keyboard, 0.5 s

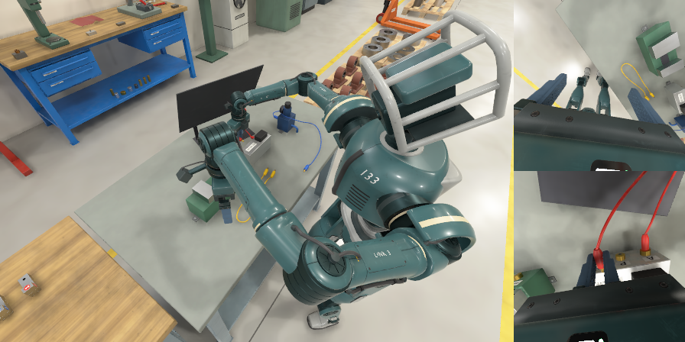R -93 785 922, -6 100 5, 58 0 81, 14. L -83 540 383, 0 100 0, -12 0 99, 110. Base. Camera 1777, 0 74 67, 100 1 0

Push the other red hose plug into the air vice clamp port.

R> x14 B 65 71 -0.1
